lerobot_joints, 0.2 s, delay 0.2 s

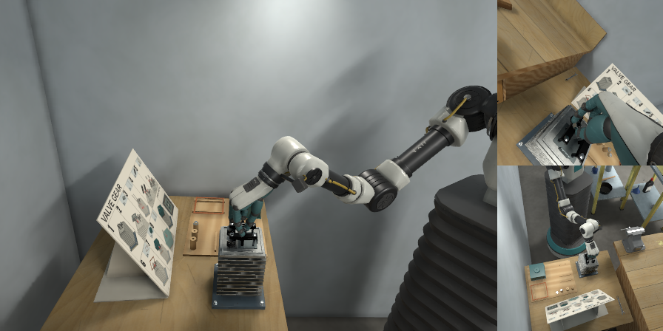R joints 37 14 83 5 -82 11, 605 -359 217, 0 -1 -100, 96 -26 1, 0, tips 7 38 125, 25 54 126, 7 45 70, -10 41 62, -22 41 55. Torso joints 401. Base. Camera 975 153 698, -53 -73 -43, -83 55 8
{"j1.pos": 36.7, "j2.pos": 14.3, "j3.pos": 82.7, "j4.pos": 4.6, "j5.pos": -82.4, "j6.pos": 11.4, "grip.pos": 0, "thumb_x.pos": 6.6, "thumb_y.pos": 37.6, "thumb_z.pos": 125.1, "index_x.pos": 24.7, "index_y.pos": 53.9, "index_z.pos": 125.7, "middle_x.pos": 6.5, "middle_y.pos": 44.9, "middle_z.pos": 69.9, "ring_x.pos": -10.2, "ring_y.pos": 40.9, "ring_z.pos": 61.8, "little_x.pos": -21.5, "little_y.pos": 41.1, "little_z.pos": 55.4, "t1.pos": 400.9, "forward.pos": 0.0, "left.pos": 0.0, "turn_left.pos": 0.0}

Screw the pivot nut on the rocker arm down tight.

{"j1.pos": 36.7, "j2.pos": 14.3, "j3.pos": 82.6, "j4.pos": 4.6, "j5.pos": -82.4, "j6.pos": 11.3, "grip.pos": 0, "thumb_x.pos": 17.5, "thumb_y.pos": 46.3, "thumb_z.pos": 122.2, "index_x.pos": 19.5, "index_y.pos": 45.9, "index_z.pos": 121.9, "middle_x.pos": 6.5, "middle_y.pos": 44.8, "middle_z.pos": 69.9, "ring_x.pos": -10.3, "ring_y.pos": 40.9, "ring_z.pos": 61.2, "little_x.pos": -21.1, "little_y.pos": 41.1, "little_z.pos": 55.5, "t1.pos": 400.9, "forward.pos": 0.1, "left.pos": -0.1, "turn_left.pos": 0.0}
